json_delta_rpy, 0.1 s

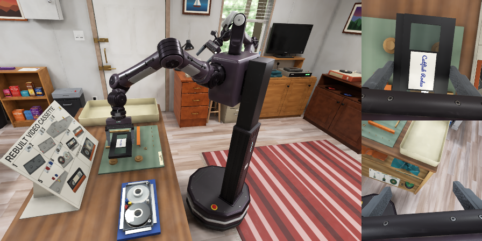R 324 -47 388, 40 59 -71, 92 -28 29, 110. L 253 677 95, -23 18 -96, 60 80 1, 98. Base. Camera -420 1036 642, 56 -66 -50, -75 -66 4

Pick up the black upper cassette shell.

{"left": {"position": {"x": -21.2, "y": 9.0, "z": 0.9}, "grip": 0.81}}
